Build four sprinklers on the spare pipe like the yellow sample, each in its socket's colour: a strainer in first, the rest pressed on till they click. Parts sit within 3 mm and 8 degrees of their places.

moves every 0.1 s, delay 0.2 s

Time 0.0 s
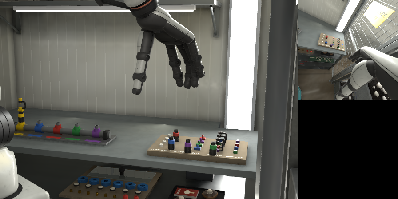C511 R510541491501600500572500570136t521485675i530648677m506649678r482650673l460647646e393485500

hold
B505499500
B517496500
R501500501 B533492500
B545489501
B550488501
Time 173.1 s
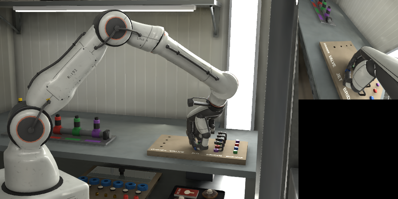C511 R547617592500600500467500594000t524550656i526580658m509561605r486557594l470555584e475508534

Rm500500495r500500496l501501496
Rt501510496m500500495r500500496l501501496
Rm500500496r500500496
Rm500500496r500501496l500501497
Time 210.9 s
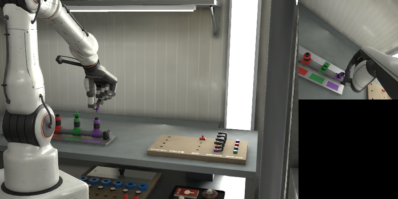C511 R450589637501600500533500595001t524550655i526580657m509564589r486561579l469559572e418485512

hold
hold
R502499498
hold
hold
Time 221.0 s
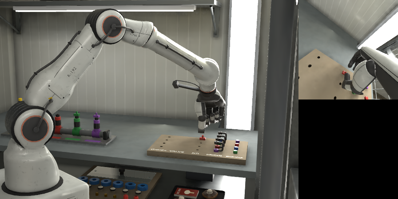C511 R557612624500600500527500596012t524542655i524591657m509561605r486557594l469555584e470508544

R499508499
hold
hold
Rt500503500i500496500
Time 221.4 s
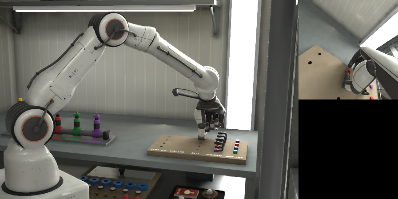C511 R556617624500600500527500596012t524542655i524591657m509561605r486557594l469555584e471509545

Rt500505500i501494500
hold
Rt500503500i501494499
Rt500502500i500494499
Rt500502500i500495500
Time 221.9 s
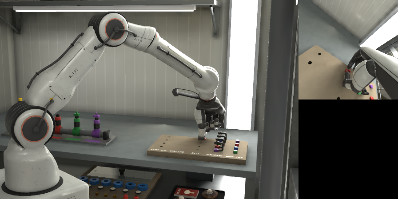C511 R556617624500600500527500596004t524547655i525585657m509561605r486557594l469555584e471509545

Rt500503500i500495500
Rt500504500i501495500m500501501
Rt500500499i500499500
Rt501503498i501497498m500501499r500500499l501500499
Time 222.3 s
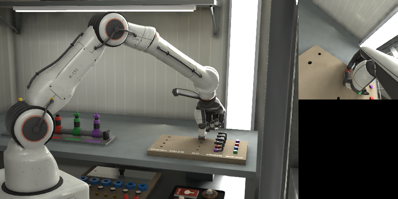C511 R557617624500600500527500596000t524550655i526580658m509561605r486557594l469555584e471509545

Ri501496497m500500496r500500496l501501497
Rt501505499i501495498m500499495l501501497
Rt500505498i500495497m500500495r500500496l500501496
Rt501506498i501494497m500500496r500500496l500501497
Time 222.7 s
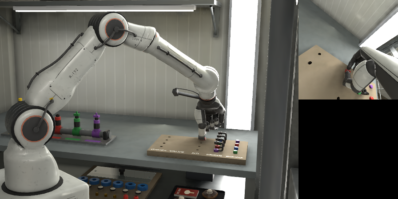C511 R557617624500600500527500596000t525549655i526579657m509562602r486557591l470556582e471509545

Rm500500496r500500496l500501497
Rt501507497i501493496m500500496r500501496l500501497
R499498499
R499495499t501508497i501492496m500501497r500501497l500501497
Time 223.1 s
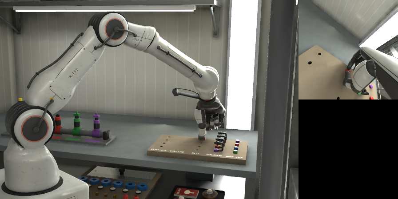C511 R557617624500600500527500596000t524550655i526579657m509562596r486557586l469557577e471509545

R500492499
R499489500t501510495i502491495m500501497r499501497l500501498
R493484501m500501497l500501498
R485480502m500501497r499502498
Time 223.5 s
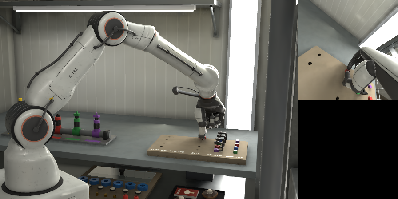C511 R556614624500600500527500596000t524549655i526579657m509563593r486558582l469559574e470508544

R471480504
R457481506r500502498l501500499
R447483508
R441486509500501500500
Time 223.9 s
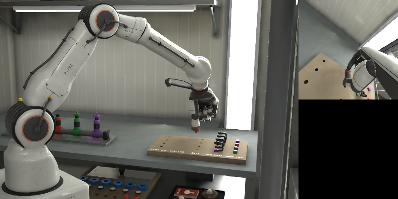C511 R544606626500600500527500596001t524550655i526579657m509564590r485560580l469559573e460500542

R438488510
R438488510
R439488509499500501500
R438488509
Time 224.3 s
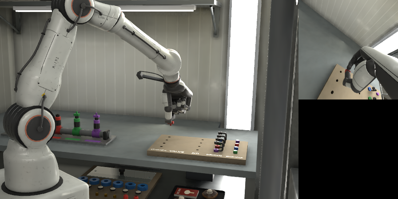C511 R518600631501600501529499596001t524550655i526579657m509564590r486561580l469559572e443491536

R438488509500501501500
R439488509
R439487509
R439487510499500501500
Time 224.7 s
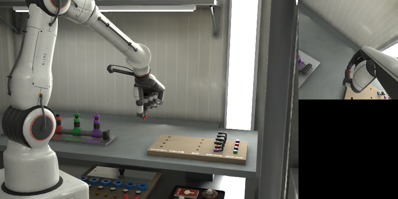C511 R491595635501600500530499595001t524550655i526579657m509564590r486561580l469559572e428487527

R439488510
R439488509500501501500
R439488509
R439488510
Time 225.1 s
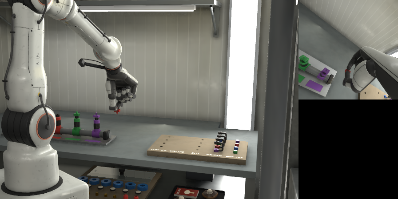C511 R463590639501600500531500595001t524550655i526579657m509564590r486561580l469559572e420485519

R439489510500501502500
R438488510
R439491510
R441495510
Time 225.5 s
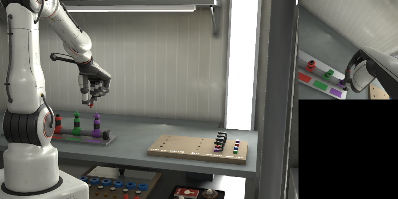C511 R436585644501600501532499595001t524550655i526579657m509564590r486561580l469559572e418485514

R447502508499501501500
R455507507
R468511505
R482511503
